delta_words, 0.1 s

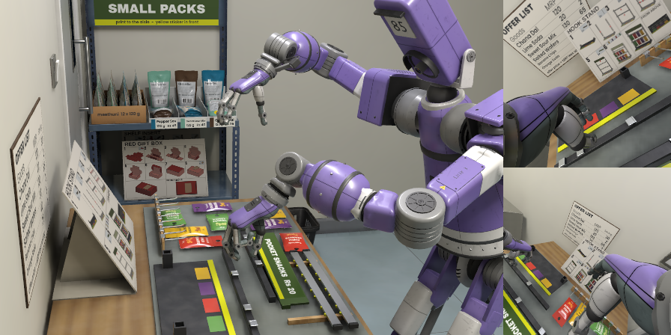R -10 406 1633, -5 99 -16, -87 -12 -48, 96, tips 15 -12 123, 21 106 124, 4 106 125, -13 107 122. L -4 632 1310, 0 100 -2, 97 1 23, 23, tips 15 -28 124, 23 -66 125, 6 -66 125, -10 -40 66. Base. Camera 757, 1 31 95, 100 -2 0

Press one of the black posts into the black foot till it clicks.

R right 0 tipaway 0t500500500 L left 9 down 50 away 12 cw 2 tipleft 1 open 3t500502500i500498500m500499500r500500500 B500500500
